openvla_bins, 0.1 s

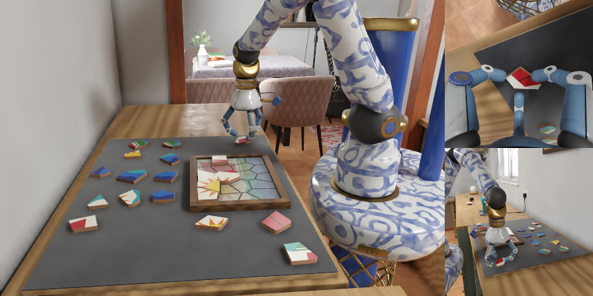R 69 -34 1106, 1 93 38, -70 28 -65, 46, tips 0 -31 132, 27 16 132, -27 16 133. Base. Camera 407, 0 -93 -37

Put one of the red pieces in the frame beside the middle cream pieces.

127 129 128 128 128 128 83 128 128 128 128 128 128 128 128 128 128 128 128
